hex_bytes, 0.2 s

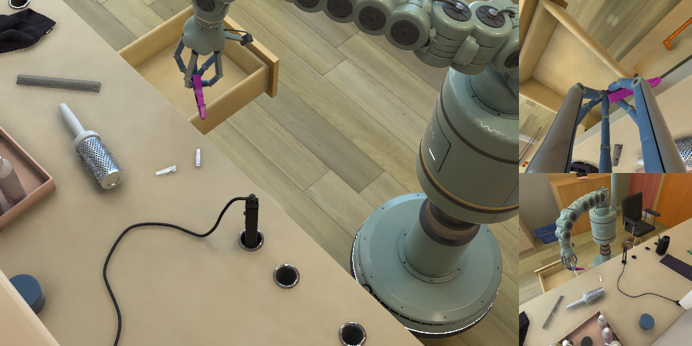R -118 1309 1044, -18 98 4, -84 -14 -52, 7, tips 0 -3 191, 18 -6 192, 12 17 191, -3 4 191, -8 -3 192. Camera 2222, 2 86 52, 100 -2 0

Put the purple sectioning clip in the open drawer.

64173B9717D77979B9FB4800800800800800800800800800800800800800800800
